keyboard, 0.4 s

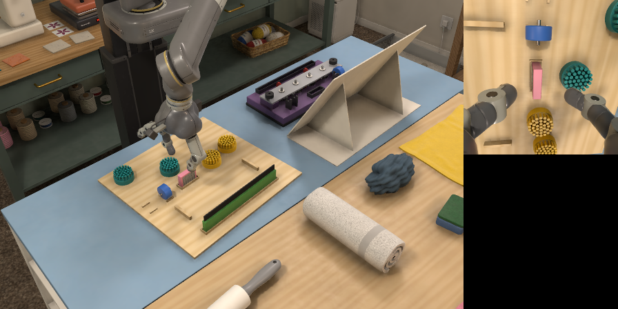R -164 836 1009, -9 99 10, -70 -13 70, 55, tips 0 -40 176, 30 124 157, 0 38 178, -30 124 157. Base. Camera 1808, -3 64 77, 100 4 0

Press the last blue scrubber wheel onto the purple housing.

> a41 f18 s40
